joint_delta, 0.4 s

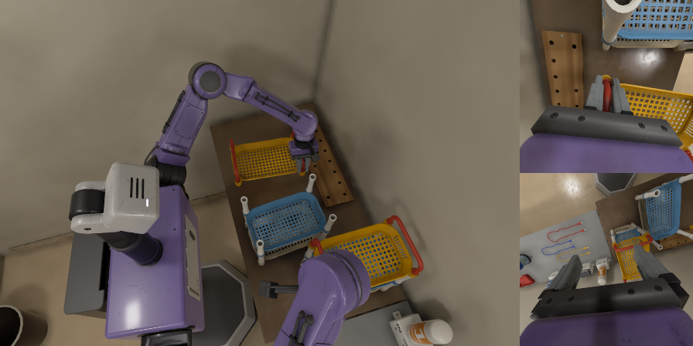R joints 155 36 67 90 16 -142 107, 390 -167 1398, 0 0 -100, 0 100 0, 94. L joints 143 38 9 98 -13 -59 111, 510 319 1033, 1 -24 -97, -100 -1 0, 16. Torso joints 835. Base. Camera 292 -225 2051, 5 47 -88, 99 -15 -2

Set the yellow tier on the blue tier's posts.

R501499500498502499500500 L606458518485594361581484 T499 B500500500
